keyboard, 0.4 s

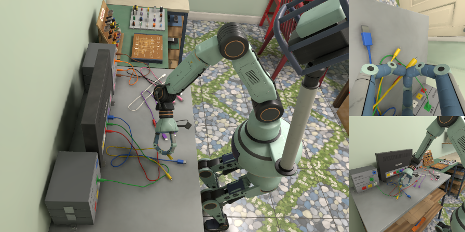R 70 1034 749, 11 64 -76, -54 -60 -58, 1, tips 0 -10 132, 6 3 130, -7 6 133. Base. Camera 1123, 7 73 68, 100 -9 0

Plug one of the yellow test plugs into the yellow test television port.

> a17 r7 w2 k5 e15 j2 x1
